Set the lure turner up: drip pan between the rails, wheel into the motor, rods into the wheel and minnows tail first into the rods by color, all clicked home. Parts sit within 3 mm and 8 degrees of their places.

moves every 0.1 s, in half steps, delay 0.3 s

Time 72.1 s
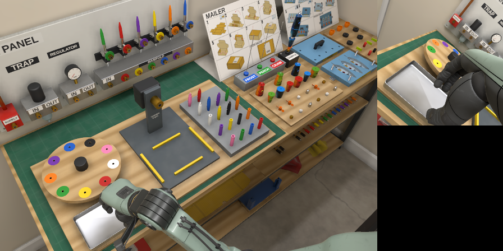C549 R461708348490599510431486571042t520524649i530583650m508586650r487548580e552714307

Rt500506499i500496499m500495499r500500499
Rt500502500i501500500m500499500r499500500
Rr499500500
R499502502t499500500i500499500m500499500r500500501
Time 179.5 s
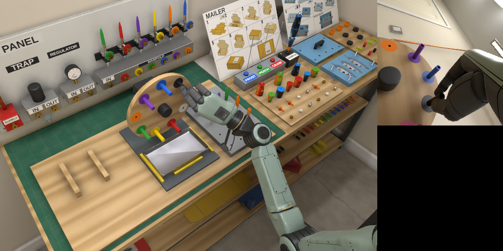C549 R507667434438497578446430454000t518542648i522567650m508554576r487551568e588720331

R495502509t502513496i502486495
R499502504t502512497i502488496
R503500500t502511497
Ri502489496
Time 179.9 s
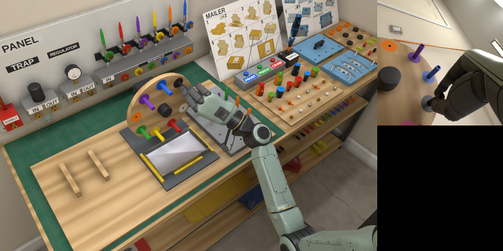C549 R507667434438497578446430454000t518542648i522567650m508554576r487551568e588720331

R500500500t502511497
Rt502510497i502489497
Ri502490497m500500499
Rt501507498i501492498
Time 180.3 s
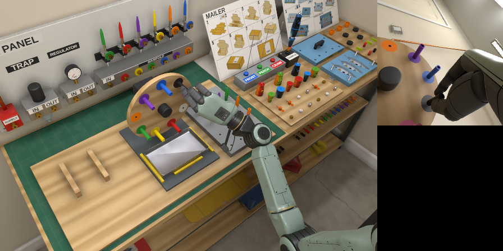C549 R507667433438497578445430455000t518541648i522567650m508554576r487551568e589720330

Rt500502500i500497499m500500501
Rt500499500i499500500m500500501
Ri500501500
Ri500501499
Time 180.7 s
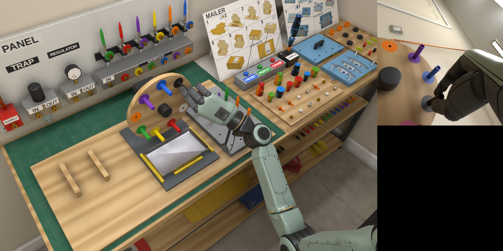C549 R507667433438497578445430454001t518541648i522568650m508554576r487551568e589720330

R500500500t500499499i500501499
Rt500497500i499503500
Rt501493500i499509500m500499503r500499503
Rt502493501i499509500m500500505r500498507
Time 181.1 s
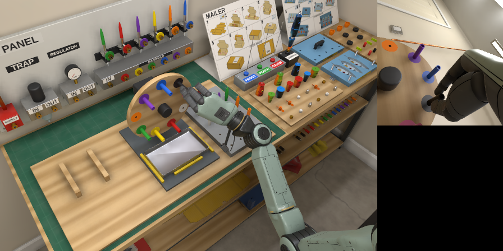C549 R507667433438497579445430455003t517540648i522569650m508554577r487551568e589720330

Rt502496500m500499508r500497508
Rt501499500m499501505r500499507
Rm499498505r500500505
Rm500499505r500500503
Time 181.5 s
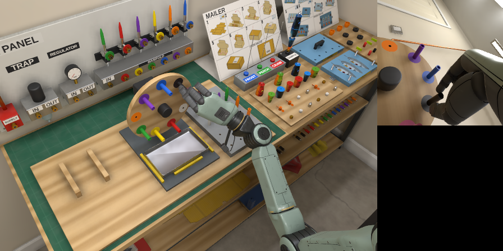C549 R507667433438497579445430455014t519533649i521578650m509554581r487549573e589720330

hold
Rr500500501
hold
hold
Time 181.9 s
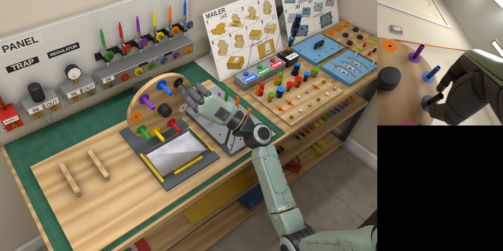C549 R507667433438497579445430455014t519532648i521580650m508552588r487548579e589720330

hold
R501500498
R510500488
R518500476
R522500471
R519498474
R510500485
